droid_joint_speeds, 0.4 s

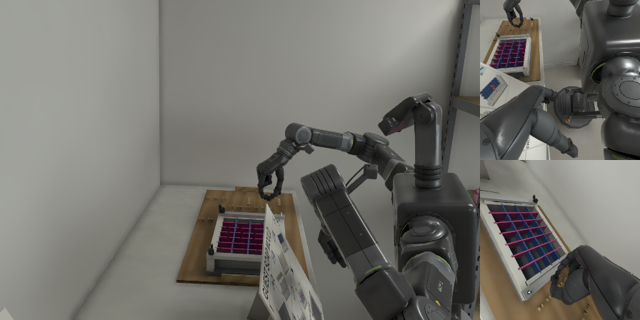R joints 120 70 -97 107 102 -64 -2, 487 -280 141, 1 0 -100, 77 63 1, 20, tips 15 23 124, 15 71 125, 6 45 63, -10 42 56, -22 42 51. L joints 77 84 -31 131 147 -102 10, 177 262 201, -58 5 -81, -35 89 30, 96, tips 15 12 123, 21 -106 124, 4 -106 125, -13 -107 122, -28 -104 102. Torso joints 210. Base. Camera 201 1240 659, 24 -94 -25, -97 -26 4

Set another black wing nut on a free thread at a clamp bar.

[-0.13, 0.23, 0.02, 0.26, 0.03, 0.06, -0.21, 0.95, 0.000, -0.004, 0.001, 0.000, 0.000, 0.000, 0.000, 0.000, 0.000, 0.000, 0.000, 0.000, 0.000, 0.000, 0.000, 0.00, 0.00, 0.00, 0.00, 0.00, 0.00, 0.00, 0.00, 0.000, 0.000, 0.000, 0.000, 0.000, 0.000, 0.000, 0.000, 0.000, 0.000, 0.000, 0.000, 0.000, 0.000, 0.000, 0.000, 0.000, 0.000, 0.000]
